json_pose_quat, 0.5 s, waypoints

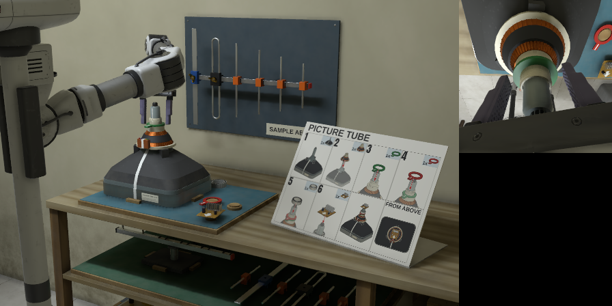R 794 151 242, -17 -10 -98, 42 -91 2, 66. Camera -603 -1188 632, 77 59 -25, 60 -80 0
{"arm": {"position": [0.794, 0.151, 0.242], "rotation": [0.028, 0.972, 0.212, -0.094], "gripper": 0.066}}

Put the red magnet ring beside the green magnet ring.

{"arm": {"position": [0.807, 0.148, 0.314], "rotation": [0.031, 0.980, 0.176, -0.088]}}
